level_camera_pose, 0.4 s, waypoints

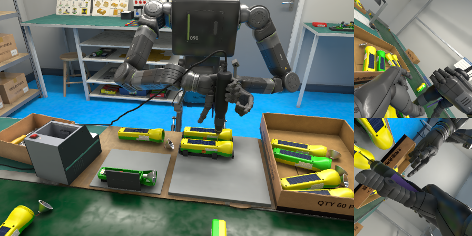R 186 341 692, 61 8 -79, 78 11 61, 15, tips 122 3 26, 20 35 83, 5 31 82, -14 30 80, -25 31 82. L 197 408 793, -60 5 -80, -80 0 60, 55, tips 14 1 125, 15 -94 125, 6 -44 74, -10 -40 66, -21 -39 60. Camera 1322, 0 50 87, 100 -1 0
R547585423561508421578511561015t500500500i500500500m500500500r500500500l500500500 L549602448440505420420500560055t500500500i500500500m500500500r500500500l500500500

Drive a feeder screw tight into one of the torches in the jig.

R547586423561508421578511561014t500499501i500497494m500499495r499501495l499498495 L547603446440505420420500560048t500497500i500507501r500500499
